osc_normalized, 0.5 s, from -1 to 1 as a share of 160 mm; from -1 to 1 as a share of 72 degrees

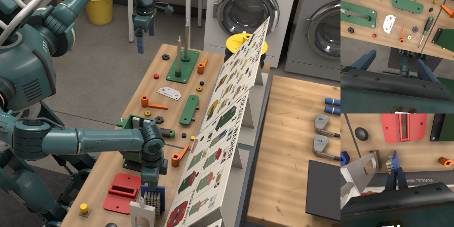R 570 -183 133, 0 0 -100, -19 98 0, 7. L 380 313 299, 0 0 -100, 0 -100 0, 110. Base. Camera 824 -864 1137, -20 69 -69, 96 29 1

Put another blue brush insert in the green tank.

[-0.109, 0.135, 0.558, 0.000, -0.003, 0.236, 1.00, 0.000, 0.000, 0.000, 0.000, 0.000, 0.000, -1.00, 0.000, 0.000, 0.000]
